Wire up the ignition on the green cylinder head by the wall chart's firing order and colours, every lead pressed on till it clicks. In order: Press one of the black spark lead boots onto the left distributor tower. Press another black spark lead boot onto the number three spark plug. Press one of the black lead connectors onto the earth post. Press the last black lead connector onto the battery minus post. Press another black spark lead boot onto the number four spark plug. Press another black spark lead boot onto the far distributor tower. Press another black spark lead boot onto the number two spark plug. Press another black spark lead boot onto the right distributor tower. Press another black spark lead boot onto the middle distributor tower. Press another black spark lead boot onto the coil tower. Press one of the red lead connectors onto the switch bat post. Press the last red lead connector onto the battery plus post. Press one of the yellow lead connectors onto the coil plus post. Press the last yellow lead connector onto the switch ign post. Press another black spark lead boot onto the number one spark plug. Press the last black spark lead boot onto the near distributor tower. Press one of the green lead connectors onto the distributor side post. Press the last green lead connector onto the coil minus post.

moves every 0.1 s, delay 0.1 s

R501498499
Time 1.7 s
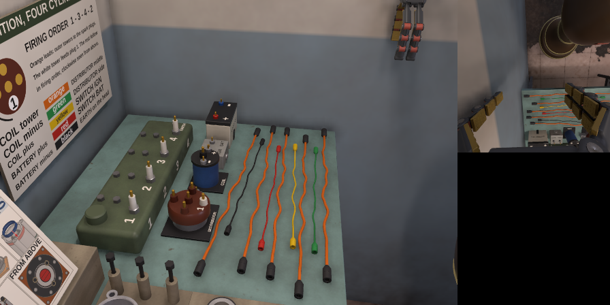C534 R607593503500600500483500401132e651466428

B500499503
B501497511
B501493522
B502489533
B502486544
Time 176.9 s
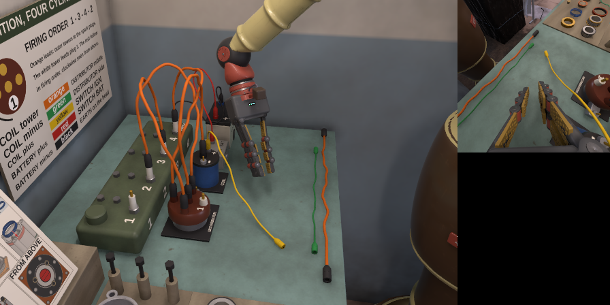C534 R521647450530585457419499441022e577520454

R509502483511454511500
R508501483508454512500
R507501483506453513500
R505501482503453512500
R504501481501453511500
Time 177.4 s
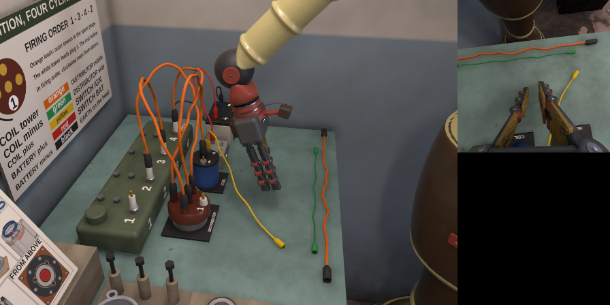C534 R524649442530595494483499401022e581513439

R503501482499453510500
R503501481497453509500
R502500481496453508500
R502500480495452506500
R501500479495452505500
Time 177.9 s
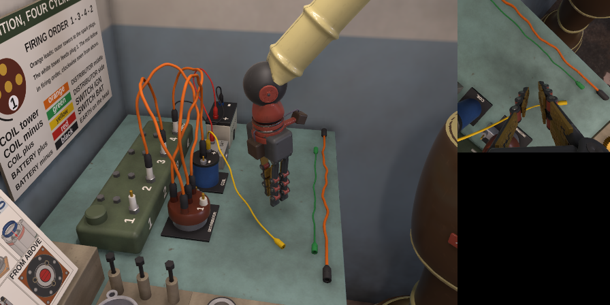C534 R525650432511599508564500424022e590507428

R501500479495452504500
R501499478494452502500
R501499477494453501500
R500500477495454500500
R501501478496457500500
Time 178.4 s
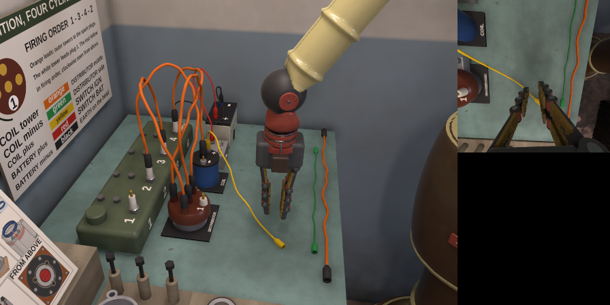C534 R525651420501600503600499501022e594503424

R502501481496463499500
R502500484497470499500
R501501488498478499500
R502503492498484500500
R502505496499492500500
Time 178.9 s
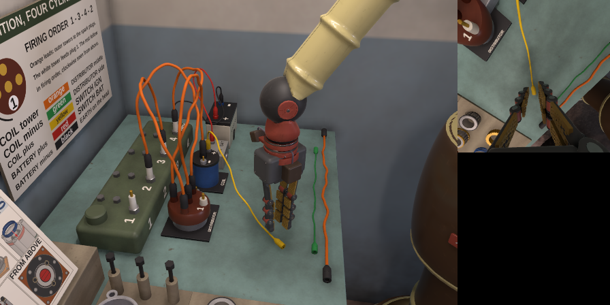C534 R525652412502600499584499555022e593504421

R502505499
R501503500
R501501500
hold
hold
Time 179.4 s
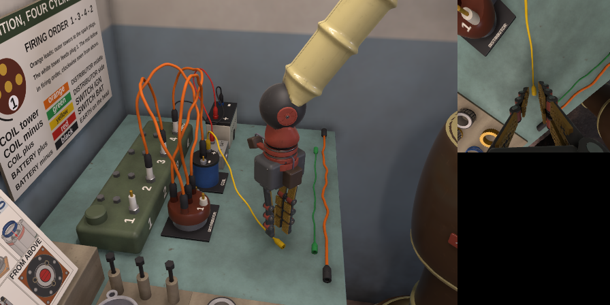C534 R525655411502600498581499558022e591506421

hold
R502504499499499500500
R502511499
R502515500
R501514500
R501510499
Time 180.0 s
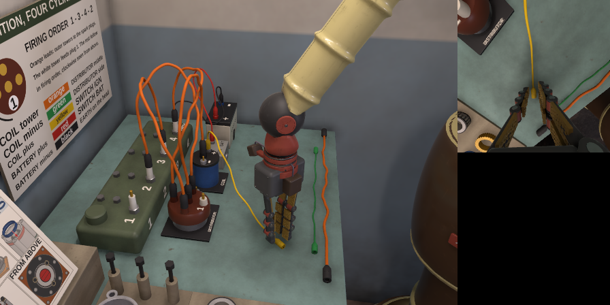C534 R525660411503600497581500559022e589509421

R502506499
hold
hold
R501500500
R501500500500500500486
hold
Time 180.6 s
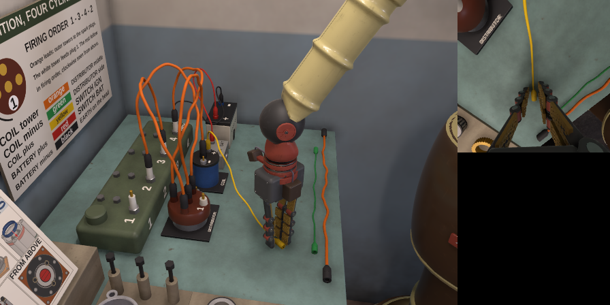C534 R525663411502600497581500559022e588511421

hold
hold
hold
Re510510500
hold
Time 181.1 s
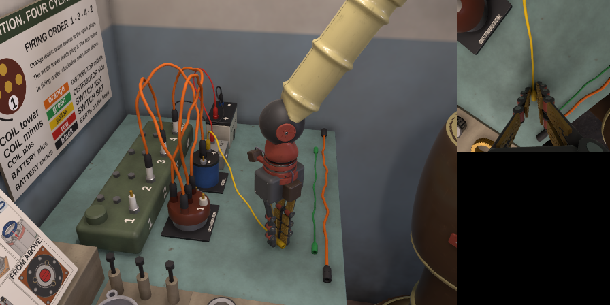C534 R525663411503600498581499559012e588511421

hold
hold
hold
R502494500
R501489501501500501500
R498486509504500503500
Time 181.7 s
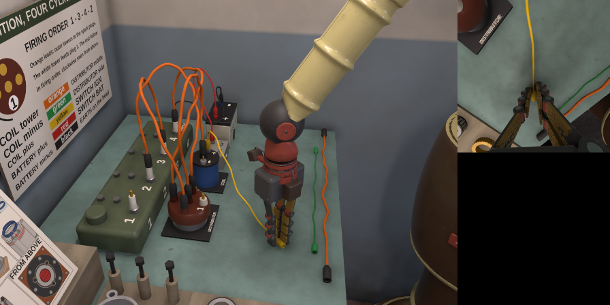C534 R525662411502600497581500559012e589512421

R495487518508500506500
R491489529514500510500
R486488537518500513500
R482486543520499515500
R481484546521498516500
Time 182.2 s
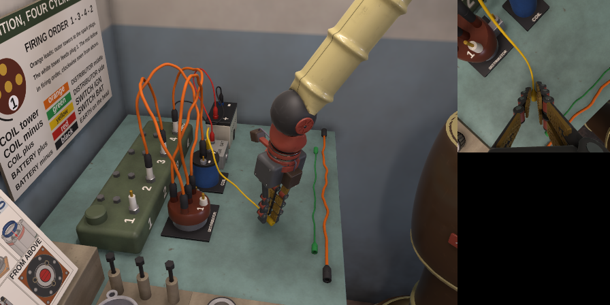C534 R520656425487598518581500559012e595508421

R480483548522498516500
R480482548522498517500
R482483548522497518500e513520503
R484484548522496518500e505518503
R484486547522495519500
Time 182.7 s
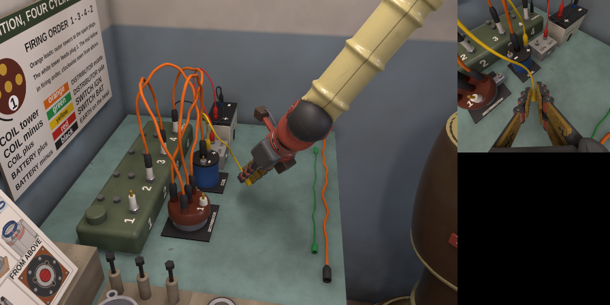C534 R510649450460577550578500563012e604514423

R484488546521494519500e496525508
R485488545521492520500e485523510
R483490543520491521500e476525514
R483495536519490521500
R480492528517489520500e475536519
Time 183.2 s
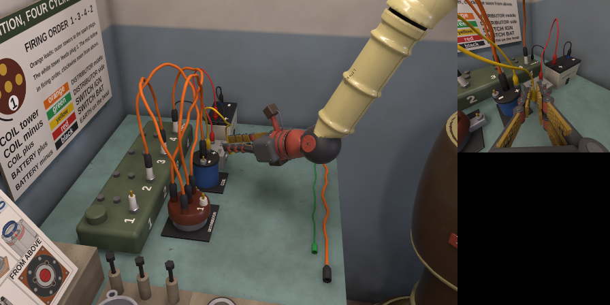C534 R501644474433538564569500572012e600525428

R482493519514490517500e471530518
R483494512510491514500
R487498507507493510500e481524512
R490498504505495507500e481517509
R493502503502498504500e484512505
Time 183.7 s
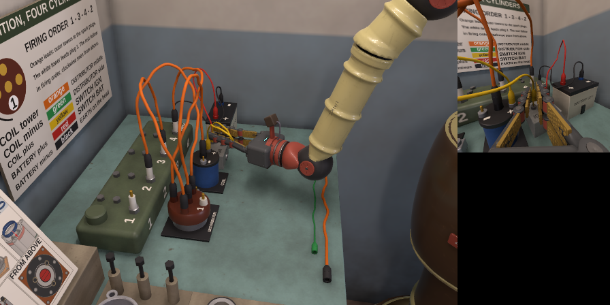C534 R491642482418507557557500582012e589540437

R497504502e489509503
R499501501e492504502
R501499501e494502501
Re495501501
hold
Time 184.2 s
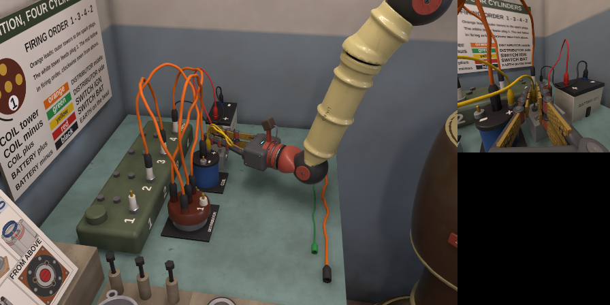C534 R489644483418505556556500583012e584543439

hold
hold
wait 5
R501500500
R500502500500500499500
R500504499
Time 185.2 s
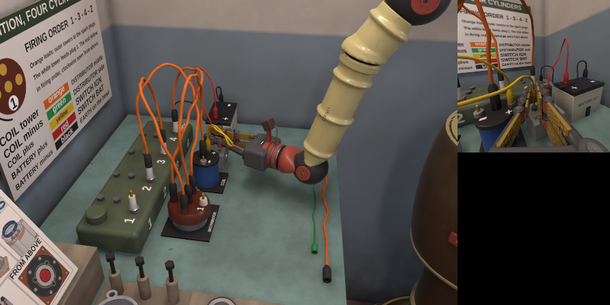C534 R489644483418505556557500582012e583543439

R501504499
R502504500
R502504500
R502505500500500499500
R502506499499500498500
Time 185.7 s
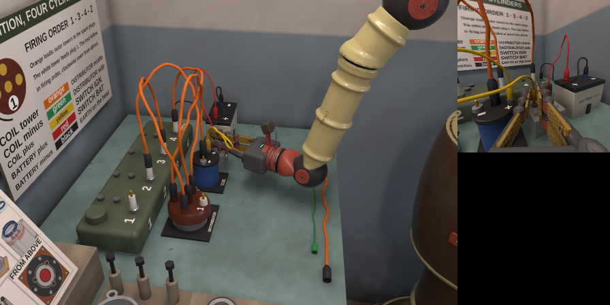C534 R489647483418505556557500582012e583545439

R503508499
R504510499499499498500
hold
hold
R503502499499500499500
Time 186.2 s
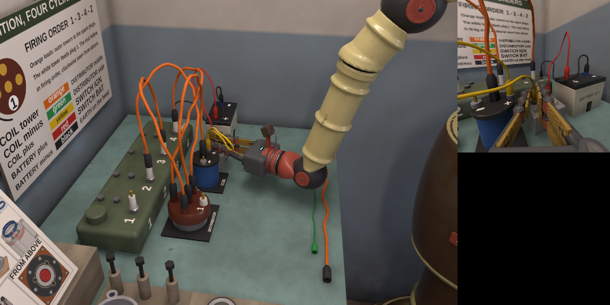C534 R489649483417505556556499583012e582547439

R502499500500500500500
R501497500
R501496500
hold
hold
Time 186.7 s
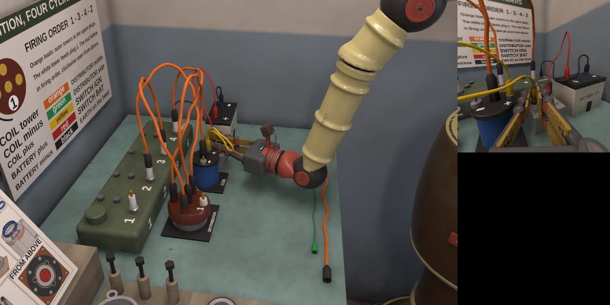C534 R489649483417506556556499583012e582546439

R501498500
R501499500500500501510
R501499500500500500506
R501499500500500500500
hold
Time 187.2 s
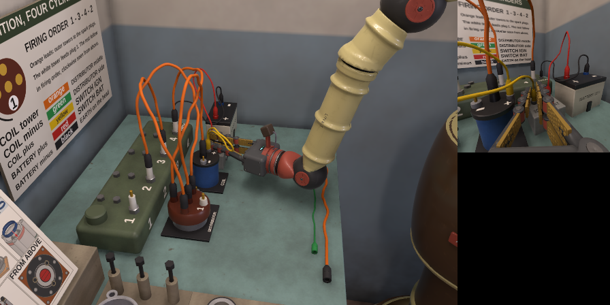C534 R489649483417506556556499583012e582546439

hold
hold
R503498499
R507497496
R511495494
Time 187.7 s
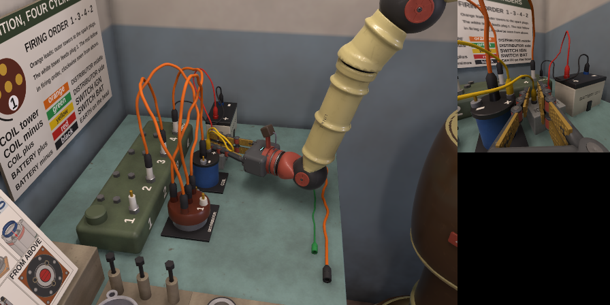C534 R489649483417506556556499583018e582546439

R515494492499502499500
R520495490497504497500
R525496486493509492500
R530499482489514486508
R533501470485517483500
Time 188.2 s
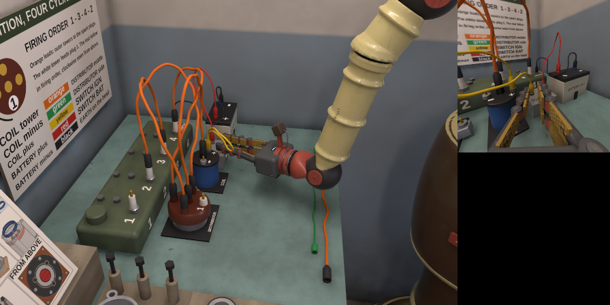C534 R499648477424517563563500577018e585539434

R536504459482517482500
R535504451480517482500
R534505449479516483500
R533505448477516484500
R533504449477516485500
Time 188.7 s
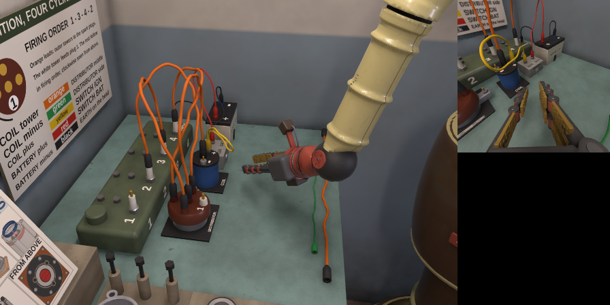C534 R517650455455558568583500556026e590516417

R532503448476516487500
R532503448475516488500
R531502447475517490500
R530502447474518491500
R529501446473519492500
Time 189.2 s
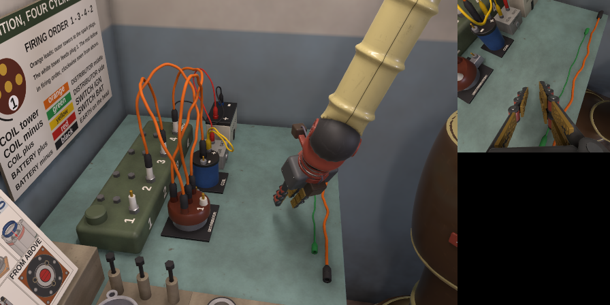C534 R534652427486589544596501529026e592500411

R526499447473520494500e501486503
R523497448474520496500
R520496452475519498500
R516495460479516500500
R512497468483513501500
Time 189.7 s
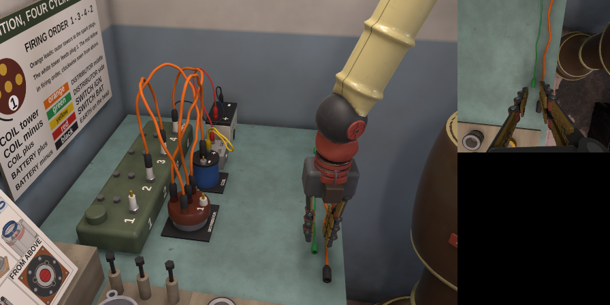C534 R546652401500600504600500495026e595491412

R508499477487509501500
R505501484491506500500
R503504491495503500500
R502505496
R500503499
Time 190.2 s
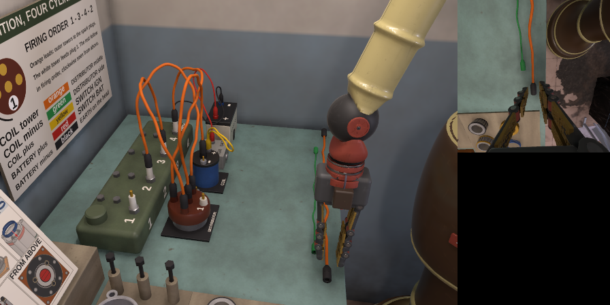C534 R549653391498599488598500482026e597491412

R500501501499500500500
R501499501
hold
hold
hold
hold
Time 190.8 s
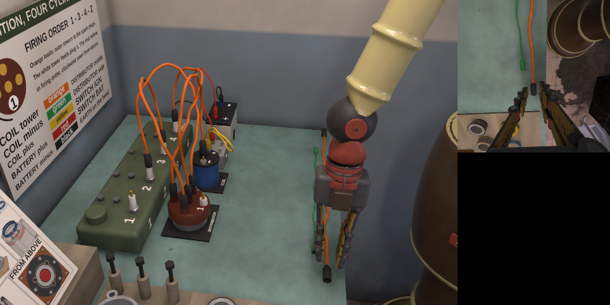C534 R549654391498599487598500482026e596492413

hold
R501499501
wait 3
R500505500
R500512499
R500516499500501500500
R499514499
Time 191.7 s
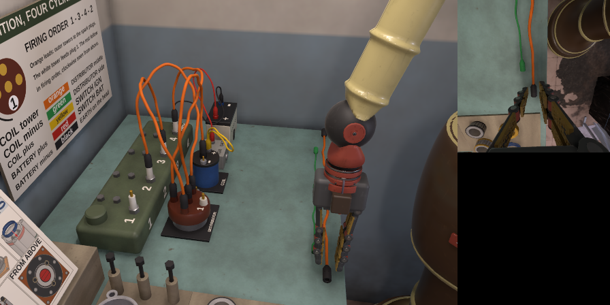C534 R549657391498599487598499482026e595494412

R501510499
R502506499
R501502500
hold
R500501500
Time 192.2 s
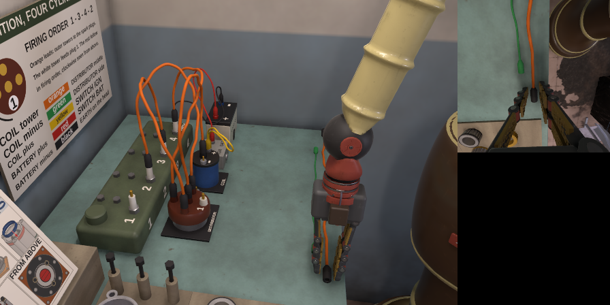C534 R548662390498599488598499481026e592498411

R500501500500500500484
hold
hold
hold
hold
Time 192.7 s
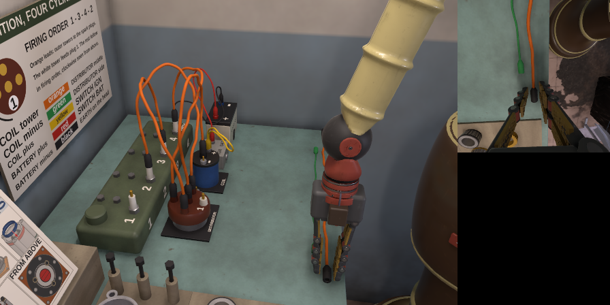C534 R548662390499599488598499481026e591498411

hold
hold
hold
hold
hold
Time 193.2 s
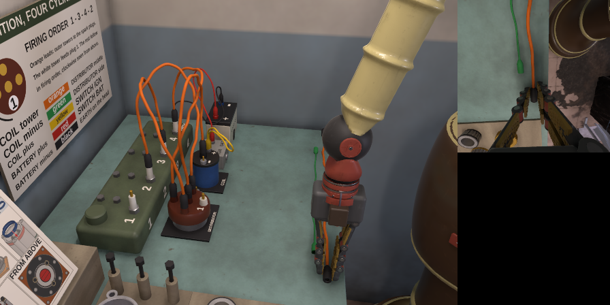C534 R549662390499599488598499481016e591498411

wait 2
R500495501
R499491501500499501500
R492488503502496500500
R484487505506492499500
R473489508511487499500
R463490510515484500500
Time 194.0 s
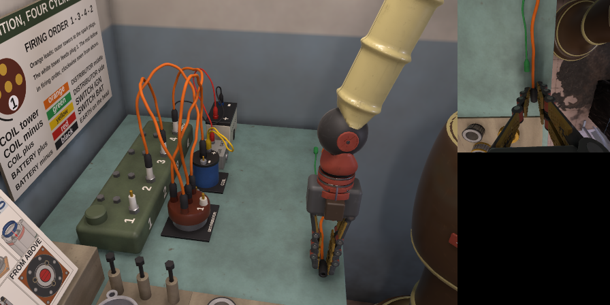C534 R545658391499600491599499487016e591496411

R457489512518482501500
R455488513521481502500
R454487512522481504500
R453486510522482506500
R453485509522483508500
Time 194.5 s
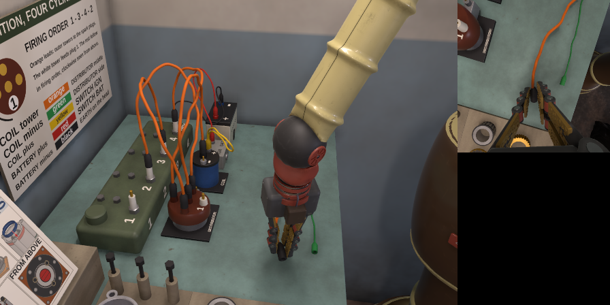C534 R523654398497598522598499519016e583500403

R453485508522482509500
R453484506521482510500
R453484505520483512500
R453483505520483513500
R453483505520483513500
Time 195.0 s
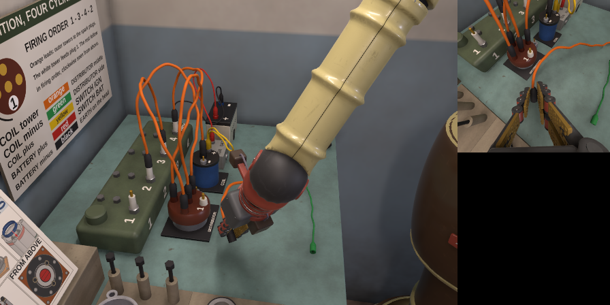C534 R495646402469579553586499551016e578512393

R454482506519484514500
R455481508518484516500
R456479511517484517500
R457478514517485518500
R460478517515486518500
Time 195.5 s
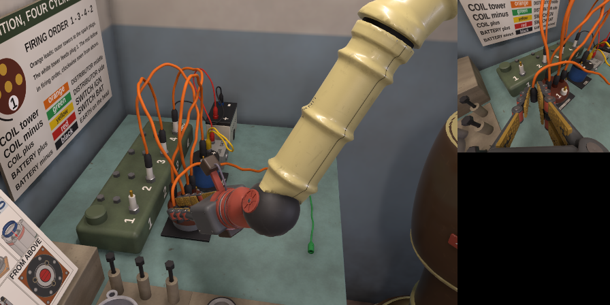C534 R473638406440552561571499571016e575520392

R465479519514487517500
R472481518511489515500
R479486515508492512500
R484490512506494509500
R489496509504496506500
